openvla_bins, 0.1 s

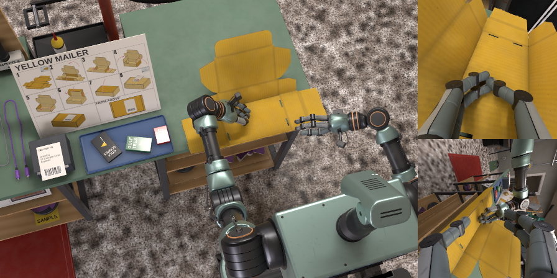R 302 -33 1738, -94 14 33, -35 -31 -88, 60, tips 0 -39 145, 12 38 147, -12 38 147. L 127 -86 1866, 64 4 77, 46 78 -43, 0, tips 0 6 144, 12 -4 146, -12 0 141. Base. Camera 2583, 4 -34 -94

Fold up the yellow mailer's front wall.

131 116 130 121 145 130 121 128 128 128 128 128 128 128 128 128 128 128 128 128 128 128 0 128 128 128 128 128 128 128 128 128 128 128 128
